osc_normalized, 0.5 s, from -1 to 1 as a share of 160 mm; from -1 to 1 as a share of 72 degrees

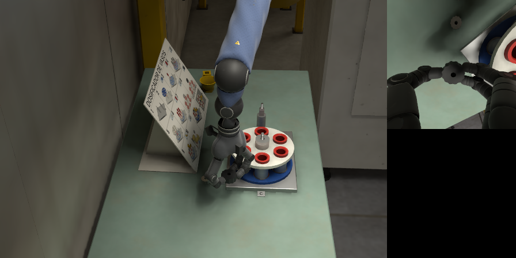R 707 40 905, 0 0 -100, -63 -78 0, 34, tips 0 -27 158, 15 30 160, -15 29 160. Base. Camera 567 1258 2009, 15 -79 -60, -99 -17 -3

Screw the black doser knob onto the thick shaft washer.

[-0.181, -0.328, 0.247, 0.004, -0.005, 0.276, 0.74, 0.000, 0.000, 0.000, 0.000, 0.000, 0.000, 0.000, 0.000, 0.000, 0.000, 0.000, 0.000]
